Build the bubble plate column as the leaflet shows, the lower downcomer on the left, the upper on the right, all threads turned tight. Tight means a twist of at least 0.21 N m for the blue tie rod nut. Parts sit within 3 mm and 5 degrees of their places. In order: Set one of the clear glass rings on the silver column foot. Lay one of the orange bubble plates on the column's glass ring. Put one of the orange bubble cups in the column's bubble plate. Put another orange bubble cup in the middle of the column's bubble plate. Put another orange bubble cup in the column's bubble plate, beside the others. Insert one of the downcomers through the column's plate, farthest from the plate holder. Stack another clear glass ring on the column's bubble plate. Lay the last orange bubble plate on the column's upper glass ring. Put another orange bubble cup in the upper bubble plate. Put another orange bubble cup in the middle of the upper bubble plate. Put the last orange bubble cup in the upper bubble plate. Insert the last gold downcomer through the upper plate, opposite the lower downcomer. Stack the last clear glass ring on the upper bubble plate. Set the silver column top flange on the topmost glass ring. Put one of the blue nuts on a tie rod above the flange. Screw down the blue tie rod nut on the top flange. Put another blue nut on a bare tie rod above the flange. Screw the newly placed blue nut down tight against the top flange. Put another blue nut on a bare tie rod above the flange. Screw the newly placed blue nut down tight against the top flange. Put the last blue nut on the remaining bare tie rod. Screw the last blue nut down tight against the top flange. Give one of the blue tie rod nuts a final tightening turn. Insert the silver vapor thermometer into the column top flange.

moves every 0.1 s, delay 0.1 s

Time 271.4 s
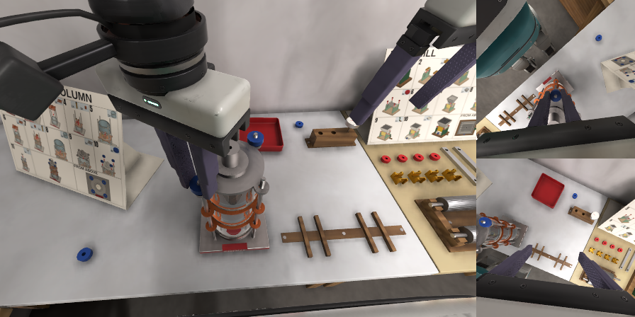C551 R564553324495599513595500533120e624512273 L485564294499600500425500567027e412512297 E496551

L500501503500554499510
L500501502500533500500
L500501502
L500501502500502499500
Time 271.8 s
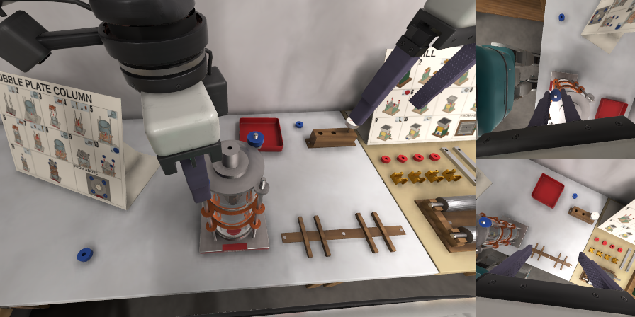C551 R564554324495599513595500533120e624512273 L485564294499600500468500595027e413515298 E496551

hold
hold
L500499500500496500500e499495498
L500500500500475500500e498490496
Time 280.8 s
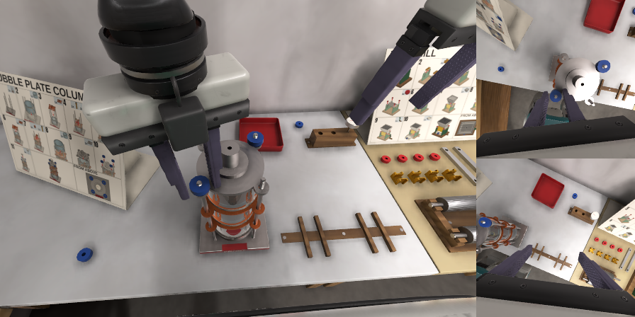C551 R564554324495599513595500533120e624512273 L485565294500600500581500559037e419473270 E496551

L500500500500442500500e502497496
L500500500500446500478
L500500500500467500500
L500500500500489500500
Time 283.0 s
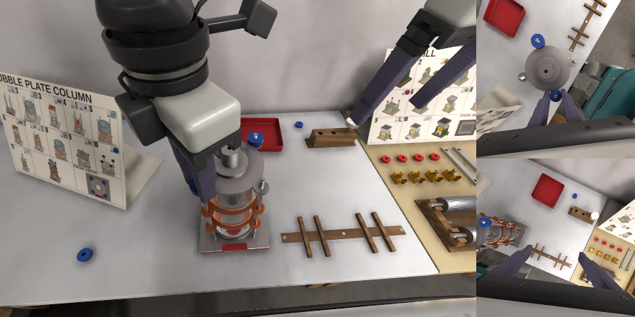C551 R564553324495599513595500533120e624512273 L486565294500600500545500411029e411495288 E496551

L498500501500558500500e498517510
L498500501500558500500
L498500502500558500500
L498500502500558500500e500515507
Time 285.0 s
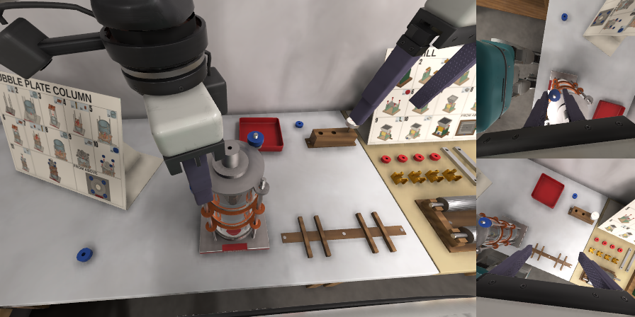C551 R564553324495599513595500533120e624512273 L485565294500600500445500584037e412511296 E496551

L500500500500442500500e497482492
L500500499500442500500
L500499500500442500500
L500500500500442500500e499483491
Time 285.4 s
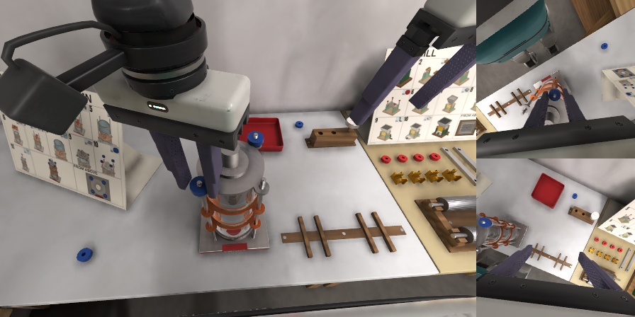C551 R564553324495599513595500533120e624512273 L485565294500600500401500511037e411505293 E496551

L500500500500442500500
L500500499500442500500e500482490
L500500500500442500500
L500499500500442500500e501482490
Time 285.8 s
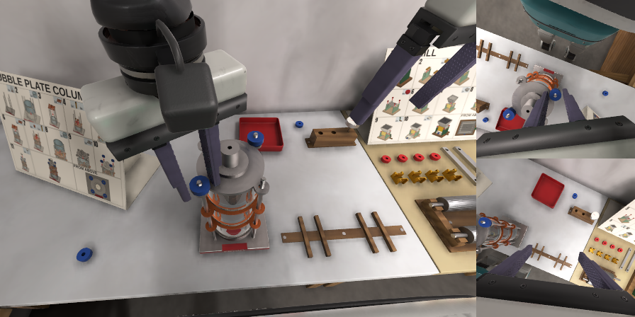C551 R564553324495599513595500533120e624512273 L485565294500600500429500429037e411496288 E496551

L500499500500442500500
L500500500500443500500e503481488
L500501500500443500500
L500500500500442500500e505481486
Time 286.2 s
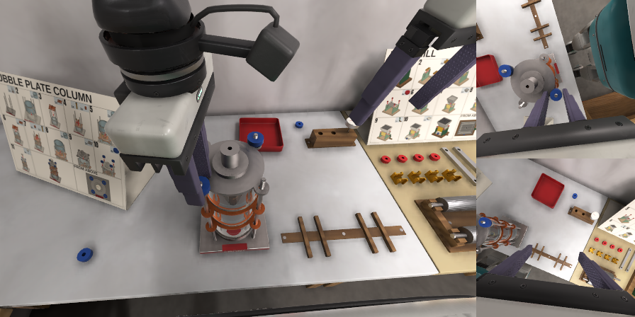C551 R564554324495599513595500533120e624512273 L485565294500600500510500400037e412489283 E496551

L501500500500442500500
L501499500500442500500e508480484
L500499500500442500500
L500500500500442500500e509480483
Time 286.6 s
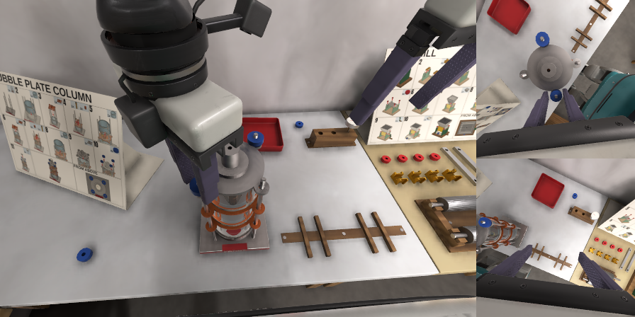C551 R564553324495599513595500533120e624512273 L485565294500600500583500445037e415480276 E496551

L500500500500443500500
L500500500500443500500
L500500500500442500500e506491490
L500500500500442500500e501497496
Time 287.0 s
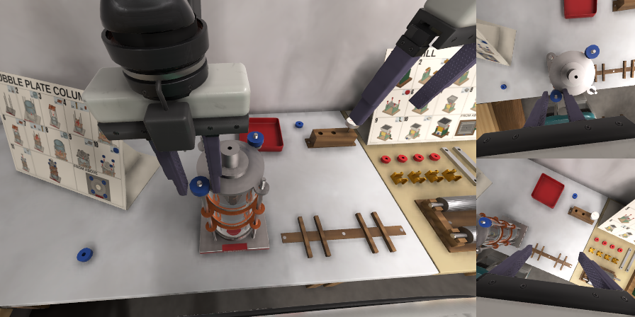C551 R564554324495599513595500533120e624512273 L485565294499600500596501529037e419473270 E496551

L500500500500442499500e499499499
L500500500500442500500e499499499
L500500499500447500478
L500500500500467500500
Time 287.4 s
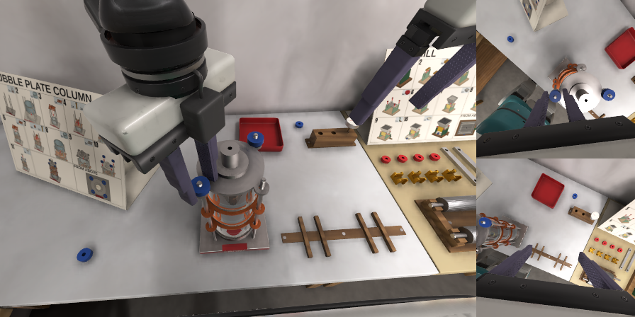C551 R564553324495599513595500533120e624512273 L485565294500600500538500592037e420472269 E496551

hold
hold
hold
L500500501501500500500
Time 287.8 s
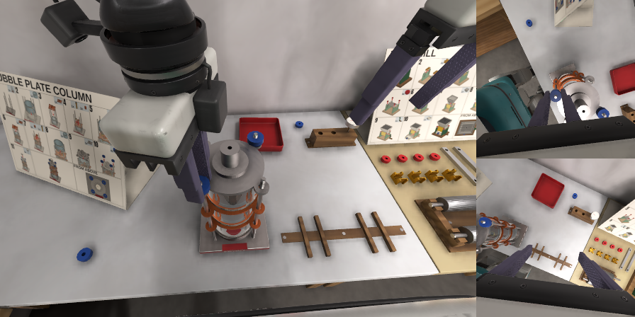C551 R564553324495599513595500533120e624512273 L485565294500600500520500598027e420471268 E496551

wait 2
L500500501500525500500
L500500501500549500500
L500500501500557499500e487519519
L500500501500558499500
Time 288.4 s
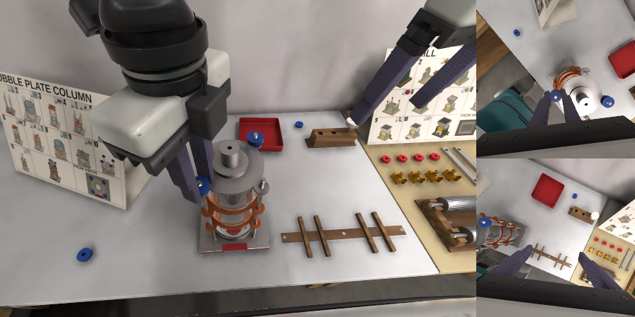C551 R564553324495599513595500533120e624512273 L485565294499600500562500578027e416477274 E496551

L500500501500558500500
L500500500500558499500e491519515
L499500500500558499500
L499500500500557500500
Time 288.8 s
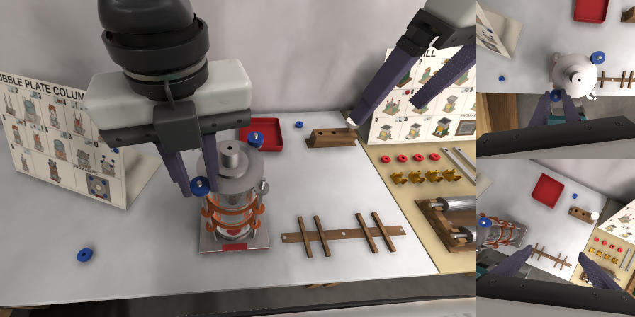C551 R564554324495599513595500533120e624512273 L486565294500600500600500500027e413486281 E496551

L499500500500557500500e495519513
L499500500500558500500
L498500500499558500500e496518511
L498500501499558500500
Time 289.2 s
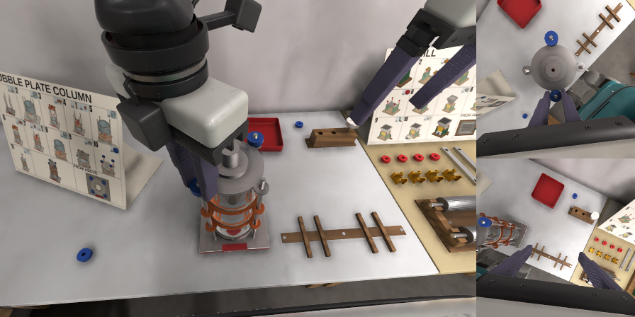C551 R564554324495599513595500533120e624512273 L486565294500600500564500423027e411494287 E496551

L498500501500558500500
L498500501500558500500e499517509
L498500501500558500500
L498500502500558501500e500515508
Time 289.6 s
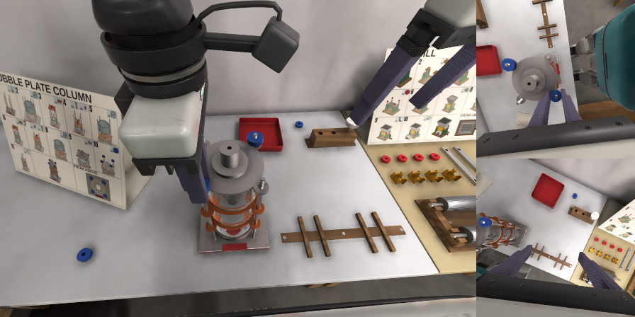C551 R564553324495599513595500533120e624512273 L486565294500600500481500402027e410502292 E496551

L498500502500557500500
L498500502500557500500
L498500502501558500500e501514506
L498500503501558500500
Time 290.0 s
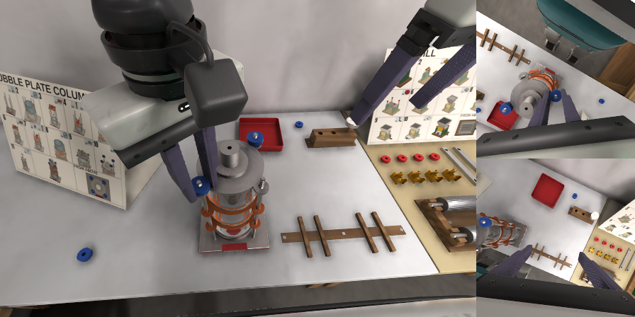C551 R564553324495599513595500533120e624512273 L486565294500600499412500453027e411509295 E496551

L498500503501558500500
L499500503501558500500e500505502
L499500503501558500500e498498499
L499500503501558499500e499502500
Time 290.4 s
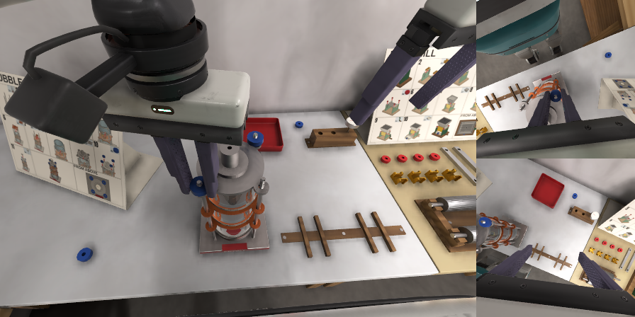C551 R564553324495599513595500533120e624512273 L486565294500600499408500539027e412513297 E496551

L499500503500558499500e499502500
L499500503500553499510
L500500502500533500500e499503501
hold
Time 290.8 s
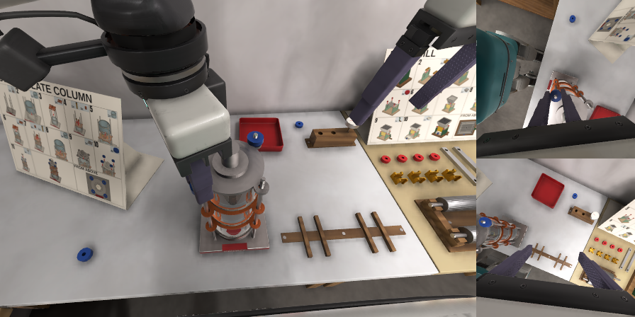C551 R564554324495599513595500533120e624512274 L485565294500600500464500593027e412514297 E496551

hold
L500500499500496500500
L500500499500476500500
L500500500500454500500
